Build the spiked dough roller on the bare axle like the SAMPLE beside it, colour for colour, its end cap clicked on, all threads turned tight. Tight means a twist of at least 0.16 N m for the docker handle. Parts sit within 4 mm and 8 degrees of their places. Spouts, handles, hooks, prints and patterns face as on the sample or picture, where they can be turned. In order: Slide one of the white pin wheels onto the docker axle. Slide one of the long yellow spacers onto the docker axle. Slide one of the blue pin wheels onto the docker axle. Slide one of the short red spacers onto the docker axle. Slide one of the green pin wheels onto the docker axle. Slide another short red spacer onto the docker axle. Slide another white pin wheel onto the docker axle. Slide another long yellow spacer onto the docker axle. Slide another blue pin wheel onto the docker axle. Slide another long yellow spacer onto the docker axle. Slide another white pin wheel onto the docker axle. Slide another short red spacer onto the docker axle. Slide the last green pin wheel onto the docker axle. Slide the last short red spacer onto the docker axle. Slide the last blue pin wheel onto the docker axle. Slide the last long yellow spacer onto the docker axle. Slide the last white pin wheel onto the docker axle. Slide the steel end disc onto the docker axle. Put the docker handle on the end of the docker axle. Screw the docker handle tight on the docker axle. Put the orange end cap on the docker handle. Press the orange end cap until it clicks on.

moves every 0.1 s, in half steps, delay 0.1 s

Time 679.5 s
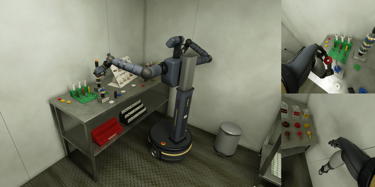C528 R637635776500600500489500599096t515488623i521606624m504606625r487607622l472604602e705632736 L414638596494591541599500513015t518474606i517433608m506455562r489457556l478458551e514613551

L495500544502500499500
L495506538
L497512520
L500520508
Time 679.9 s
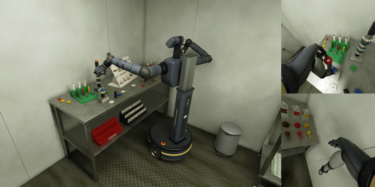C528 R637635776500600500489500599096t515488623i521606624m504606625r487607622l472604602e705632735 L413639604495591542599499513015t518474606i517433608m506455562r489457556l478458551e511613552

L501524502
L500528498
L500528500
L500516500
